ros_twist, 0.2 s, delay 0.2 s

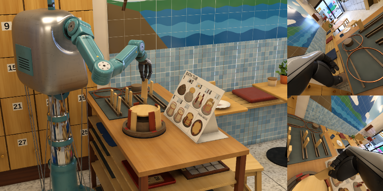R 331 -394 274, -2 0 -100, 97 23 -2, 6, tips 15 34 124, 21 54 126, 4 56 125. L 450 266 176, 0 0 -100, -99 15 0, 20, tips 15 -29 125, 21 -64 126, 4 -64 125. Base. Camera -1008 -1823 864, 64 69 -33, 73 -68 -1

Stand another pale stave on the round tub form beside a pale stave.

right_twist: {linear: {x: -0.198, y: -0.136, z: -0.002}, angular: {x: 0.00, y: -0.01, z: 0.34}}
right_gripper: {position: 0.000}
right_thumb: {thumb_x: 0.000, thumb_y: 0.000, thumb_z: 0.000}
right_index: {index_x: 0.000, index_y: 0.000, index_z: 0.000}
right_middle: {middle_x: 0.000, middle_y: 0.000, middle_z: 0.000}
left_twist: {linear: {x: 0.000, y: 0.000, z: 0.000}, angular: {x: 0.00, y: 0.00, z: 0.00}}
left_gripper: {position: 0.020}
left_thumb: {thumb_x: 0.000, thumb_y: 0.000, thumb_z: 0.000}
left_index: {index_x: 0.000, index_y: 0.000, index_z: 0.000}
left_middle: {middle_x: 0.000, middle_y: 0.000, middle_z: 0.000}
cmd_vel: {linear: {x: 0.000, y: 0.000}, angular: {z: 0.00}}
